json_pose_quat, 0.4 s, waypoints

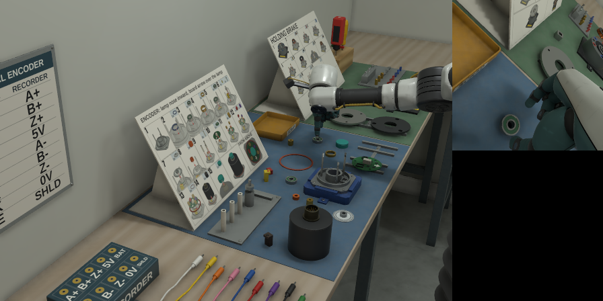R 295 -738 48, 0 0 -100, -34 -94 0, 28, tips 15 17 125, 15 77 125, 6 43 74, -9 41 66, -21 39 60. Base. Camera 627 846 797, -3 -89 -46, -100 3 0
{"arm": {"position": [0.295, -0.738, 0.048], "rotation": [0.000, -0.985, 0.174, -0.001], "gripper": 0.028, "thumb": [0.015, 0.017, 0.125], "index": [0.015, 0.077, 0.125], "middle": [0.006, 0.043, 0.074], "ring": [-0.009, 0.041, 0.066], "little": [-0.021, 0.039, 0.060]}, "base": [0.000, 0.000, 0.000]}

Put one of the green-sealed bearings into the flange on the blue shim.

{"arm": {"position": [0.296, -0.738, 0.014], "rotation": [-0.001, -0.985, 0.174, 0.002], "index": [0.014, 0.077, 0.125], "ring": [-0.009, 0.040, 0.066], "little": [-0.021, 0.039, 0.059]}, "base": [0.000, 0.000, 0.001]}
